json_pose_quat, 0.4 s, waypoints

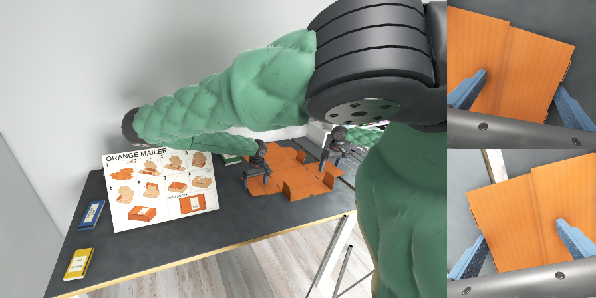R 795 -82 15, -2 4 -100, -44 90 4, 96. L 596 321 15, 2 -4 -100, -44 90 -4, 97. Base. Camera -222 378 700, 85 11 -51, 13 -99 1
{"right": {"position": [0.795, -0.082, 0.015], "rotation": [0.005, 0.225, -0.974, -0.021], "gripper": 0.096}, "left": {"position": [0.596, 0.321, 0.015], "rotation": [0.004, -0.227, 0.974, -0.022], "gripper": 0.097}, "base": [0.000, 0.000, 0.000]}

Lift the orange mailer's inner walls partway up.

{"right": {"position": [0.791, -0.074, 0.042], "rotation": [0.008, 0.224, -0.973, -0.045]}, "left": {"position": [0.600, 0.312, 0.042], "rotation": [0.009, -0.227, 0.973, -0.046]}}
